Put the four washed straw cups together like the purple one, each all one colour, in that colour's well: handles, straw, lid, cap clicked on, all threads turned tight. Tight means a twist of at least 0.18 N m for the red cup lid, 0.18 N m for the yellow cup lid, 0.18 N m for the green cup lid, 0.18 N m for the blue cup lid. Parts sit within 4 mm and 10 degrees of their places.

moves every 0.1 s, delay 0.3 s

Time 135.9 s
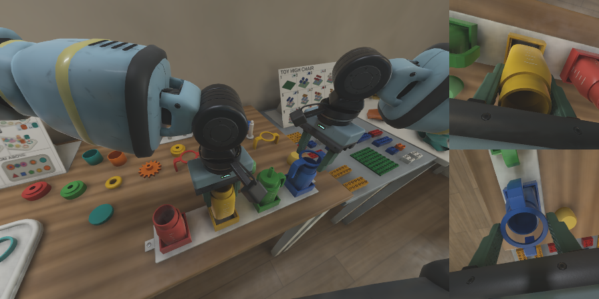C543 R558575320500600500462500592061e623531282 L498582297500600500407500462053e424509284 E493543

R500508499500499500500e501500499 L501515501
R500507500e501504500 L500516500
R500507500e501504500 L500516500
R500509500e500501500 L500513500
R500511500e501504500 L500508500
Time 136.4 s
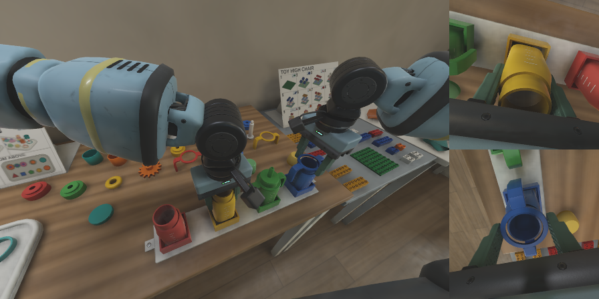C543 R558579319500600501460500592061e624532282 L498590297500600500407500463053e425513286 E493543

R500509500e501504500
R500506500
hold
hold
R500502500499500500515 L500501500500500500516
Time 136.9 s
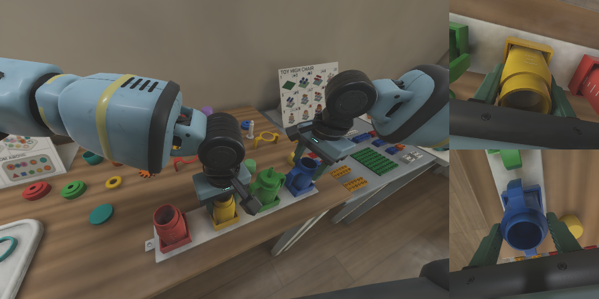C543 R558584320500600501460499592061e624534282 L498594298500600500407500463053e426515287 E493543

hold
hold
hold
R500497500 L500497499
R500484500 L500483499
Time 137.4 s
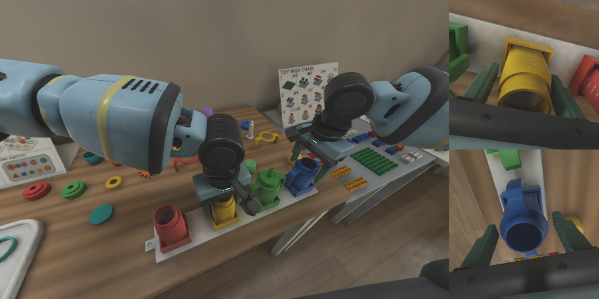C543 R558585320500600500460500592076e624534282 L498594298500600500407500463069e426515287 E493543

R499471502 L499467501
R495466516500501500500 L496455505500503500500
R491470533 L491453512500509500500
R486481545500502500500e471487522 L481468530500522500500e481511500
R485492551500502500506e466490524 L471487545500534500512e477540510
R485499551500502500500 L468499548500539501500e480544510
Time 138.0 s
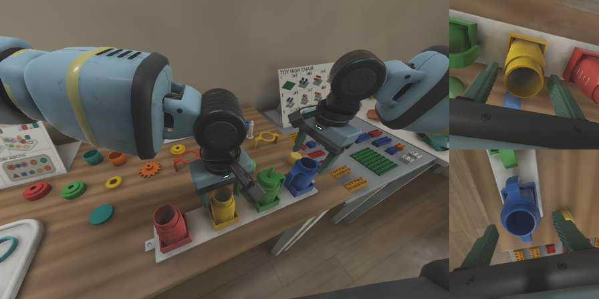C543 R556573325500600500461500592076e619529286 L497579299500600500406500466069e422509284 E493543

R487502547500502499500 L470501545500540501500
R488506543500502499500 L473502541500541501500
R488512540501502500500 L474506540501541500500
R489518540501502500500 L474511541501541500500
R490528535501502500500e469511513 L475520538501539501500e499514502
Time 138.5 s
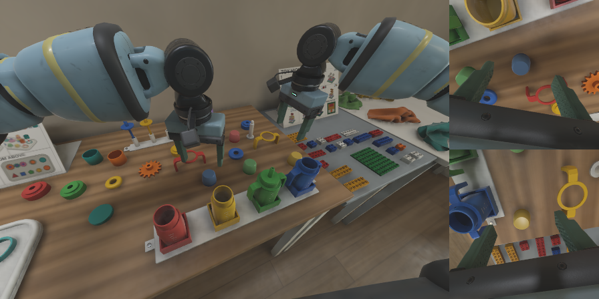C543 R549569350500600499464501593082e600526298 L482572321500600500405500531081e414524287 E493543

R492538527501502500500e475516510 L479530533501538501500e500517503
R496538517501502500500e485517507 L486533523501531500500e500519503
R499532508 L493531512500521500500e500517502
R500518503 L498520504501511501500
R500507500
